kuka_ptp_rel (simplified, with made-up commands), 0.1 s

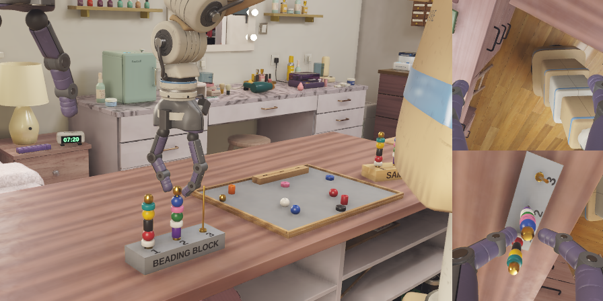R joints 100 -8 -128 58 -60 28 -9, 467 -92 126, 0 0 -100, -98 20 0, 22, tips 0 -20 146, 0 19 147. L joints 125 23 -122 78 -81 34 -132, 454 282 307, 0 0 -100, 0 -100 0, 126, tips 0 75 146, 0 -74 147. Torso joints 624. Base. Camera 95 687 410, 34 -91 -25, -93 -36 4

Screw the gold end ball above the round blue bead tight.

R: PTP_REL {A1 -0.93, A2 0.10, A3 1.12, A4 -0.90, A5 -1.21, A6 -0.91, A7 -12.55}
R: GRIP(22.4)
L: PTP_REL {A1 -0.29, A2 0.15, A3 0.06, A4 0.27, A5 0.26, A6 -0.32, A7 0.27}
SET_torso({t1 2.4})
